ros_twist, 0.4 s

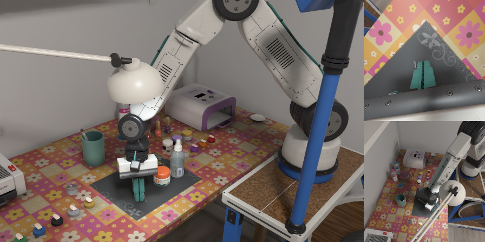R 550 382 16, -17 10 -98, 51 86 0, 2. Camera -125 968 731, 59 -67 -46, -73 -68 4

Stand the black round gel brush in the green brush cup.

twist: {linear: {x: 0.020, y: 0.010, z: 0.146}, angular: {x: 0.06, y: 0.03, z: -0.03}}
gripper: {position: 0.003}
